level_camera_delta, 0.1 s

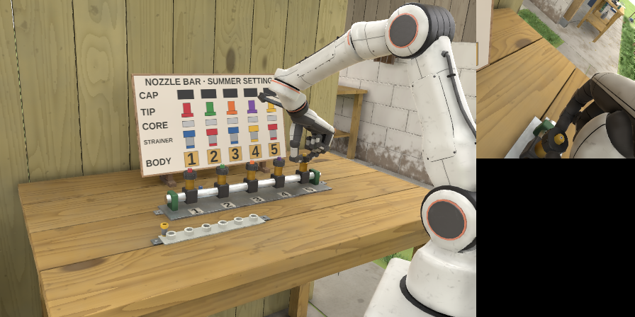R 235 379 1263, 1 100 1, 77 -2 63, 16, tips 22 40 154, 25 90 156, 9 64 89, -14 60 80, -31 59 72. Base. Camera 467, 1 29 96, 100 -5 0

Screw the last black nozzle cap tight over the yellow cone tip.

R496499501499545499485t503507497i501493497m500500500r500500500l501500500 B500500500
